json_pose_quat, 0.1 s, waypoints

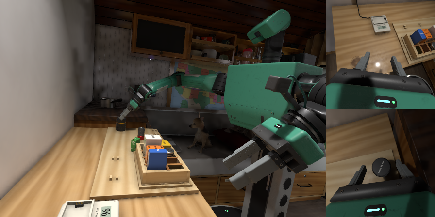R 597 -513 865, 60 -16 -79, -26 -97 0, 85. L 573 325 948, 57 -41 -71, -57 -82 1, 60. Camera 833 534 1096, -43 -89 -15, -90 42 10
{"right": {"position": [0.597, -0.513, 0.865], "rotation": [0.044, 0.937, -0.123, 0.324], "gripper": 0.085}, "left": {"position": [0.573, 0.325, 0.948], "rotation": [0.118, 0.883, -0.278, 0.360], "gripper": 0.060}}

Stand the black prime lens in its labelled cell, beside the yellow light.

{"right": {"position": [0.599, -0.514, 0.853], "rotation": [0.041, 0.938, -0.121, 0.323]}}
